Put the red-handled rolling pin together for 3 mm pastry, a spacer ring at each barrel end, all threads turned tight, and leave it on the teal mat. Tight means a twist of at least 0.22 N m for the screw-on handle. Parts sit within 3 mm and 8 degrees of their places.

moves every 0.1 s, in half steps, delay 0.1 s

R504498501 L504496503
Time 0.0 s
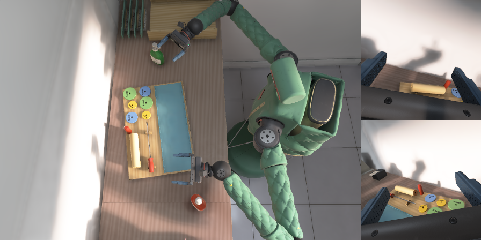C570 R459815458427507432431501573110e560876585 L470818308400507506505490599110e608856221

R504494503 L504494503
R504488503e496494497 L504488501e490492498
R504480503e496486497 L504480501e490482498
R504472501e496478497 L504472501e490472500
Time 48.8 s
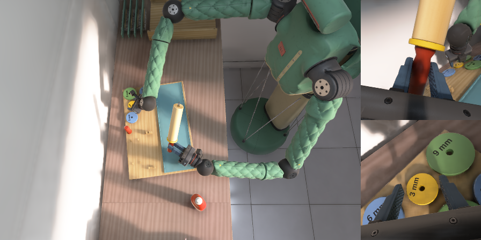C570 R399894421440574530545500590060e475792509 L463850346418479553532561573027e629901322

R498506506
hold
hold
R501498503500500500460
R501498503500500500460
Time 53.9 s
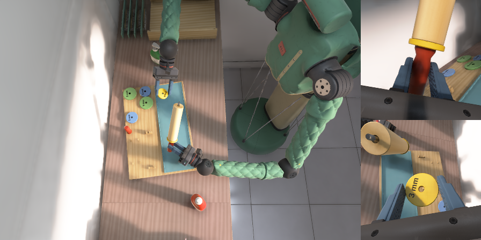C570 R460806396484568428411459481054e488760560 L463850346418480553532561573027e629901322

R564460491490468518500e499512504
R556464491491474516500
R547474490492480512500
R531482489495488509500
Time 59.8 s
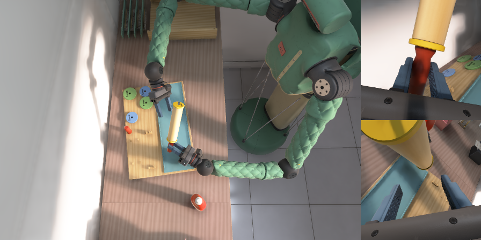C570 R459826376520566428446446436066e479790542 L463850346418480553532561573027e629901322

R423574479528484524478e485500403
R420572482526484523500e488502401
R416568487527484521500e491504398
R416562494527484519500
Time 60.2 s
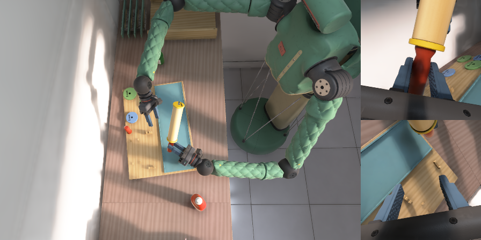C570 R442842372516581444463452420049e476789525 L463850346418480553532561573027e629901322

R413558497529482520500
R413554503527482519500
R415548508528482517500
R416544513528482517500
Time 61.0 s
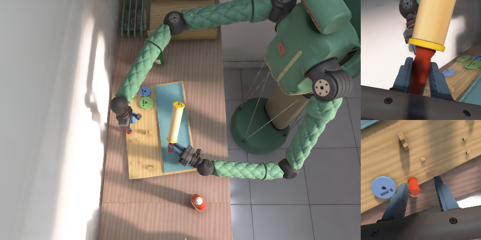C570 R407863374505599484496484401044e477790489 L463850346418480553532561573027e629901322

R460518521524484510500
R475516517515490507500
R487512513509494505500
R495506509
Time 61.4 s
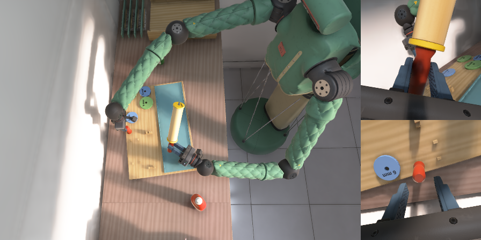C570 R399868377501600499506499400044e480791476 L463850346418479553532561573027e629901322

hold
R501498504500500500500
hold
hold
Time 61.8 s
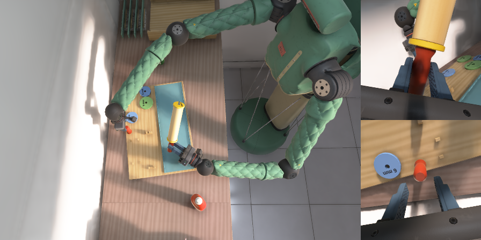C570 R398869377500600500507500400044e480792475 L463850346418480553532561573027e629901322

R503506505
R503518505
R502536507
R503548505
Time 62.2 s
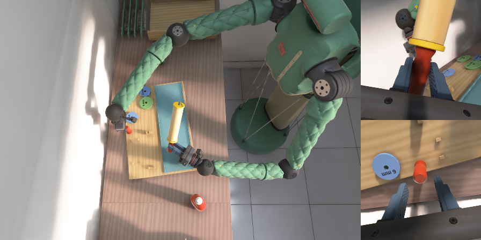C570 R398871377500600500507500400044e480793474 L463850346418479553532561573027e629901322

R503558505
R503554505
R503542505
R504528506
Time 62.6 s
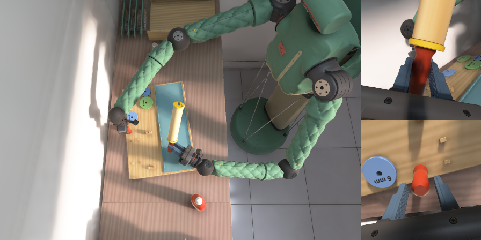C570 R398884378501600500507500400044e481800472 L463850346418480553532561573027e629901322

R504518506
R504516506
R503512503
R501510503
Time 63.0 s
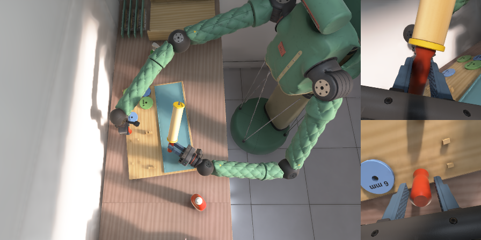C570 R398888378500600500507500400044e481803472 L463850346418479553532561573027e629901322

hold
R503500505
hold
R504494506499500502460
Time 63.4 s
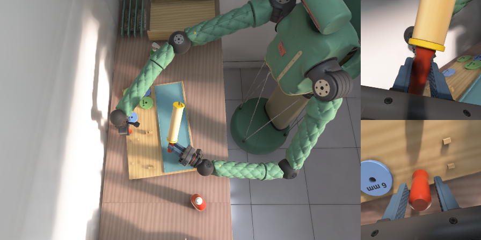C570 R398890378500600500507500400044e482804471 L463850346418479553532561573027e629901322

R505494504499500502460
R503494505500500500460
R503496503500500500472
R503496503
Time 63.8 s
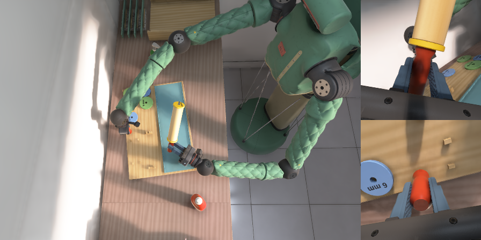C570 R398890378500600500507500400027e482804471 L463850346418480553532561573027e629901322

hold
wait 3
R503496505
R502496507
R502496507
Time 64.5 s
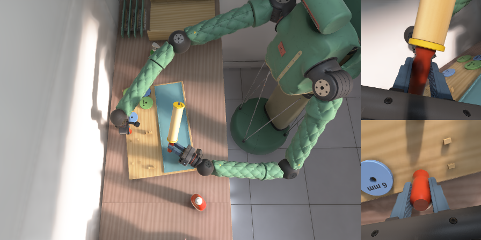C570 R398890378500600500507500400027e482804471 L463850346418479553532561573027e629901322

hold
hold
R503484505
R504470508498498499500
R510446516496490501500
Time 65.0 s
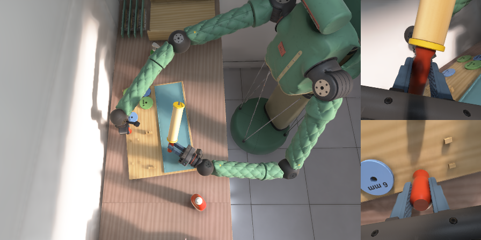C570 R398889378500600500507500400027e481804472 L463850346418480553532561573027e629901322

R515430526492482504500e488464530
R522414535490476505500e485454558
R529406539487470506500
R538410540486466506500
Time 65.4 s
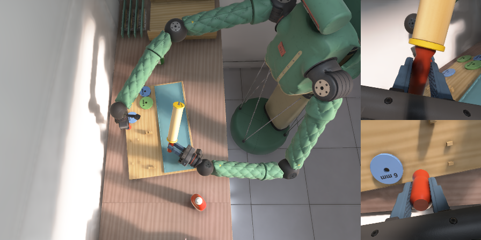C570 R400876382498600495518496402027e477793486 L463850346418479553532561573027e629901322

R543408537485464508500
R550412535487464508500
R557408533488464511500
R564406531488466511500
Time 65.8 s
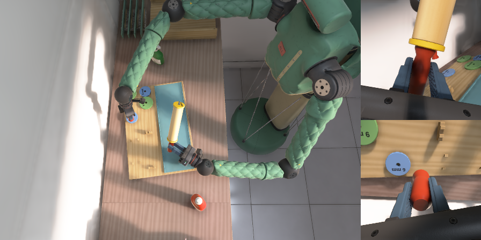C570 R407861388494599486539489409027e475783508 L463850346418480553532561573027e629901322

R566410530489468509500e506470565
R569410527489468509500
R573410522490468511500
R577414516489470513500
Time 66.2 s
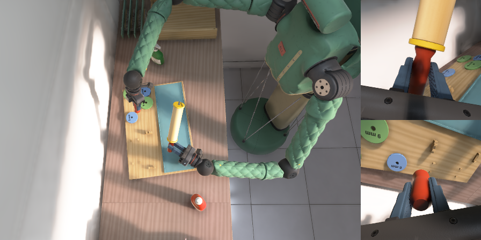C570 R421840395491596475563486424027e477775526 L463850346418479553532561573027e629901322

R578416513489470513500
R581418509491470514500e511478537
R584420506491472514500e511476531
R588420501491472514500e510478526
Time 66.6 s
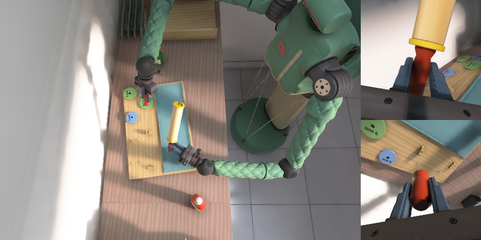C570 R437823398487593466579489440027e480768539 L463850346418480553532561573027e629901322

R589424499491470516500e510480522
R588426495491470516500e508484515
R589426491490470518500
R588432487491470520500
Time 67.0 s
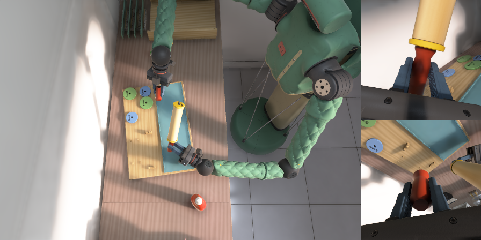C570 R455807397485589457591495458027e483762547 L463850346418480553532561573027e629901322

R583440483491470522500
R575450482491470522500
R565458481491472522500e501490492
R550470482494478519500
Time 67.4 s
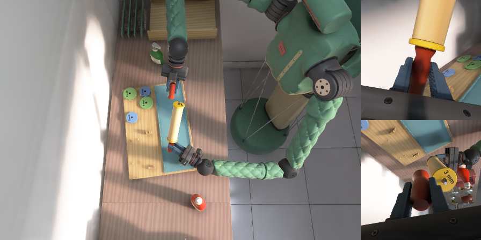C570 R472795394482583447597508479027e485758549 L463850346418480553532561573027e629901322

R537480484495482515500
R525490489497488510500
R513496492498494506500
R508498496
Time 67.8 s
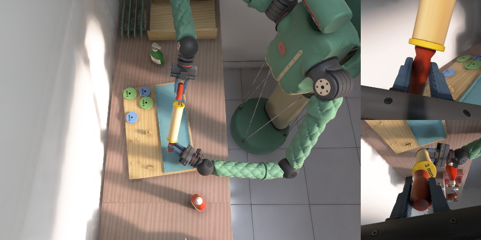C570 R480791390480579442598519491027e485756548 L463850346418480553532561573027e629901322

R504498499
R504496501
R504496501500498500500
hold
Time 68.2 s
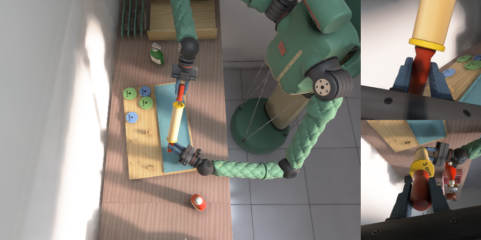C570 R480791389480579442598519492027e485756547 L463850346418480553532561573027e629901322

hold
hold
hold
R504498501
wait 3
R503502499
R502506494
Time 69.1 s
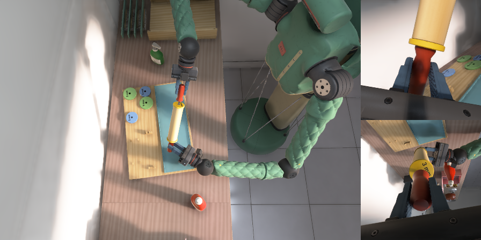C570 R480791389480579442598519493027e485756547 L463850346418480553532561573027e629901322

R501508490
R499508489
R500508494
R499508496
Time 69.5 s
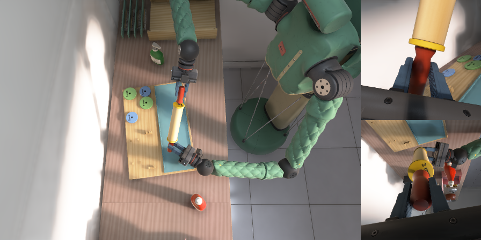C570 R480793387480579442598519493027e484757545 L463850346418480553532561573027e629901322

R501508496
R502510494
R500512494
R498514493500500500500
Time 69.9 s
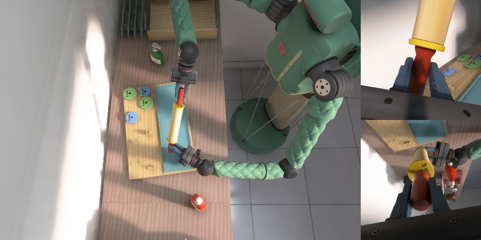C570 R480794386480579442598520493027e484757544 L463851345418480553532561573027e629901322

hold
hold
hold
R503506499
R504502501
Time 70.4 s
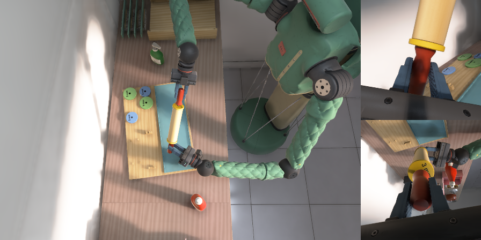C570 R479795386480579442598520493027e484758544 L463852345417480553532561573027e630901322

R504498506
R504494508
R504492508
R504492508
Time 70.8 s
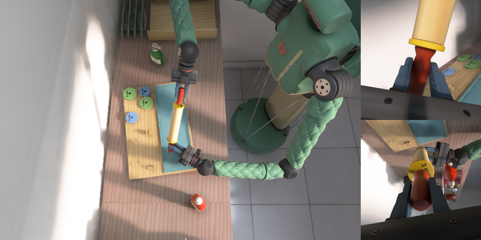C570 R480794387480579442598520493027e484758545 L463851346418480553532561573027e629901322

R504496508
R503502505497500501500
R502506501
R501506496
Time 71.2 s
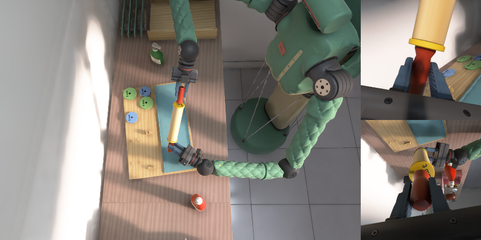C570 R480794388480578441598520493027e484758546 L463850346418479553532561573027e629901322

R502506494
R502506494
R499506496
R501504498
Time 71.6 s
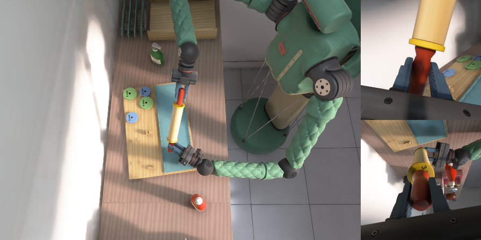C570 R480796386480578441598520493027e484759545 L463850346418480553532561573027e629901322

R501502498
hold
hold
hold
R502500501496518486500e497504491
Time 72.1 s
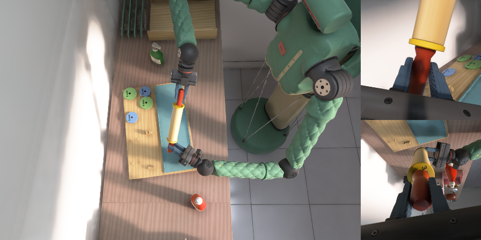C570 R479796386480578441598520493027e483759544 L463851346418480553532561573027e629901322

R502500501490540472500
R502500501483562455500
R502502501479580441500e492518491
R499502502477588434500
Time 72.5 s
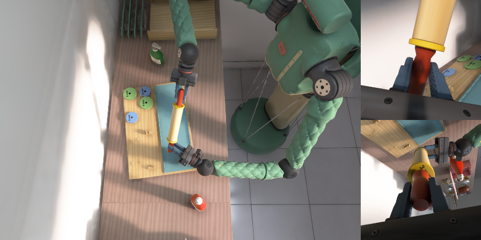C570 R479796386479578441595500467027e483759544 L463851346418480553532561573027e629902322

R499500502476592431500
R499500502476592431500e493516489
R501502503476592431500
R501502503477590434500
